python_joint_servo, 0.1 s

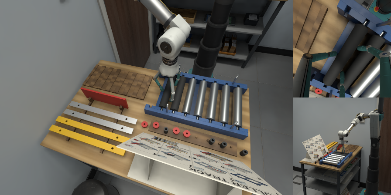R joints 78 39 -119 103 69 -58 -18, 510 -180 42, 0 0 -100, 0 100 0, 82, tips 0 -25 199, 51 30 199, -50 30 199. Torso joints 528. Base. Camera 983 -86 683, -52 -24 -82, -32 95 -7
arm.servo_j([1.357, 0.688, -2.076, 1.798, 1.208, -1.008, -0.311])
arm.gripper.move(0.082)
arm.move_thumb(0.000, -0.025, 0.199)
arm.move_index(0.051, 0.030, 0.199)
arm.move_middle(-0.050, 0.030, 0.199)
torso.move(0.528)
base.move(0.000, 0.000, 0.000)

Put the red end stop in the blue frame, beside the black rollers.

arm.servo_j([1.360, 0.691, -2.076, 1.803, 1.209, -1.011, -0.311])
arm.gripper.move(0.083)
arm.move_middle(-0.052, 0.030, 0.199)
